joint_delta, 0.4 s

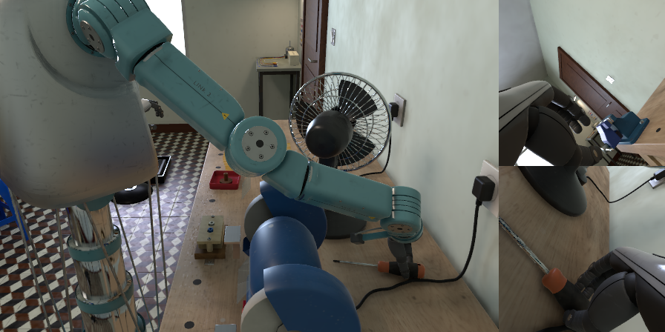R joints 24 40 12 31 73 -52 -98, 425 -601 20, 13 -22 -97, 87 50 0, 25, tips 15 27 124, 22 66 125, 4 68 125. L joints -7 51 -50 119 -68 -73 102, 380 298 163, 71 25 -65, -64 -13 -75, 31, tips 15 -24 124, 21 -70 126, 4 -70 125. Torso joints 507. Base. Camera -292 -897 577, 62 67 -41, 73 -68 -2

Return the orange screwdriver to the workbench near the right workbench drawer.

R501500501497501500496501t500499500i500501500m500501500 L500500500500500500499499t500500500i500499500m500500500
